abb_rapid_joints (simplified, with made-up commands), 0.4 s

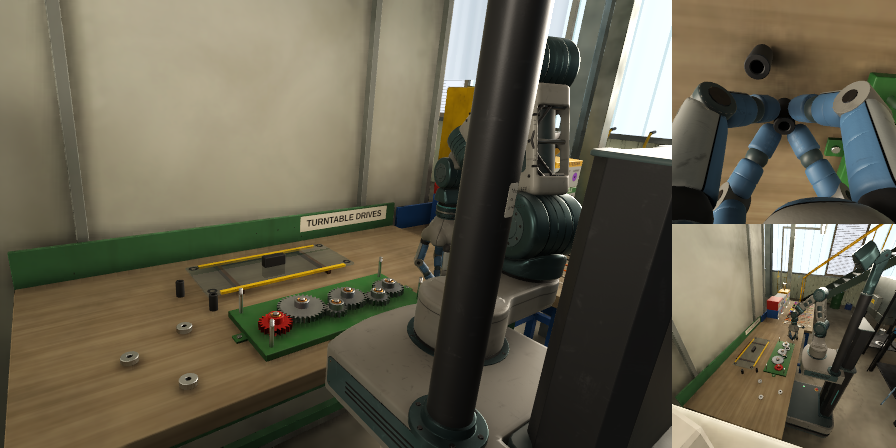R joints 91 -73 7 138 0 35 -68, 304 -246 34, 0 0 -100, 64 77 0, 17, tips 0 -18 156, 19 0 155, 0 18 155, -17 0 155. Torso joints 583. Base. Camera -290 505 443, 77 -56 -30, -57 -82 6
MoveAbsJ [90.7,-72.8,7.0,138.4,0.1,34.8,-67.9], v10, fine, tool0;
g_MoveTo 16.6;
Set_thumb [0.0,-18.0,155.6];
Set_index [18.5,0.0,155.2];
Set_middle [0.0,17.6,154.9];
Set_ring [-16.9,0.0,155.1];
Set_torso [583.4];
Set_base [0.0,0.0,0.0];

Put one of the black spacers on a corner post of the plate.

MoveAbsJ [90.7,-72.8,6.9,138.5,0.2,34.8,-68.0], v10, fine, tool0;
g_MoveTo 0.0;
Set_thumb [0.0,-10.9,152.1];
Set_index [5.7,0.0,148.6];
Set_middle [0.0,4.9,148.4];
Set_ring [-4.3,0.0,148.6];
